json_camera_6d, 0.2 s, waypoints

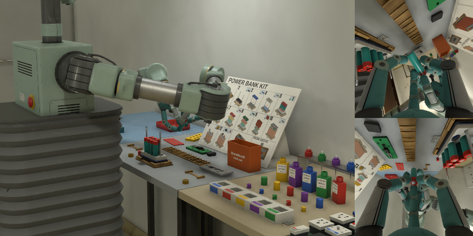R 30 3 2116, -36 58 73, -93 -31 -21, 14, tips 0 -15 146, 13 7 146, -14 8 146. L 8 22 2146, 37 81 -45, 86 -11 50, 31, tips 0 24 147, 20 -11 147, -20 -11 146. Base. Camera 577, -1 -98 -20
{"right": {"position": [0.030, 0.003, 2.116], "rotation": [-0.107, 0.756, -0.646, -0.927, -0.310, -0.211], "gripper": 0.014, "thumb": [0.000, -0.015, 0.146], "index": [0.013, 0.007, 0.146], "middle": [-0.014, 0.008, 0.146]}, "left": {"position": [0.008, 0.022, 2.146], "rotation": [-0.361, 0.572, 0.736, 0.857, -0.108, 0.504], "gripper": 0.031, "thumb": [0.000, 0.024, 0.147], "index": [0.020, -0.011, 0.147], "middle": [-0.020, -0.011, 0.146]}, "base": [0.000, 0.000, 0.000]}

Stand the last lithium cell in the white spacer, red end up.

{"right": {"position": [0.030, 0.003, 2.116], "rotation": [-0.107, 0.756, -0.645, -0.927, -0.311, -0.211], "gripper": 0.000, "thumb": [0.000, -0.012, 0.145], "index": [0.008, 0.005, 0.144], "middle": [-0.009, 0.005, 0.144]}, "left": {"position": [0.006, 0.018, 2.148], "rotation": [-0.361, 0.572, 0.736, 0.857, -0.108, 0.504], "gripper": 0.034, "thumb": [0.000, 0.025, 0.147], "index": [0.022, -0.012, 0.147], "middle": [-0.022, -0.012, 0.146]}, "base": [0.000, 0.000, 0.000]}
